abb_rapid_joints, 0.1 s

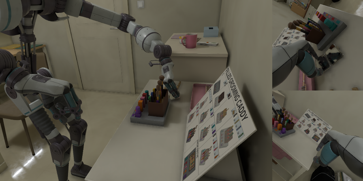R joints -19 59 26 135 48 -50 20, 491 -402 213, 22 5 -97, 95 20 22, 13, tips 21 34 153, 23 82 155, 9 55 93. L joints 75 48 -83 91 78 -31 -54, 747 168 39, 43 6 -90, -12 99 1, 30, tips 22 -23 153, 22 -90 155, 9 -56 79. Torso joints 518. Base. Camera 864 -794 528, -31 84 -44, 95 31 -7
T_ROB_R: MoveAbsJ [-18.6,58.8,25.7,135.3,47.6,-49.8,19.5], vmax, fine, tool0;
T_ROB_R: g_MoveTo 13.5;
T_ROB_R: Set_thumb [21.4,34.3,152.8];
T_ROB_R: Set_index [23.1,81.6,154.9];
T_ROB_R: Set_middle [8.5,54.7,92.7];
T_ROB_L: MoveAbsJ [74.8,48.3,-82.6,91.4,78.0,-30.5,-53.8], vmax, fine, tool0;
T_ROB_L: g_MoveTo 30.1;
T_ROB_L: Set_thumb [21.8,-22.6,153.3];
T_ROB_L: Set_index [22.3,-90.0,155.0];
T_ROB_L: Set_middle [8.8,-56.0,78.7];
Set_torso [518.0];
Set_base [0.0,0.0,0.0];

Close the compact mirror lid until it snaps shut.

T_ROB_R: MoveAbsJ [-18.5,58.9,25.6,135.3,47.5,-49.9,19.6], vmax, fine, tool0;
T_ROB_R: g_MoveTo 13.6;
T_ROB_R: Set_thumb [21.5,34.1,152.8];
T_ROB_R: Set_index [22.6,80.7,154.7];
T_ROB_R: Set_middle [8.9,54.1,92.3];
T_ROB_L: MoveAbsJ [71.1,50.5,-81.0,96.5,60.8,-24.6,-44.3], vmax, fine, tool0;
T_ROB_L: g_MoveTo 14.9;
T_ROB_L: Set_thumb [23.0,-42.8,149.3];
T_ROB_L: Set_index [24.8,-70.6,150.0];
T_ROB_L: Set_middle [8.8,-56.0,78.6];
Set_base [0.1,0.2,0.0];
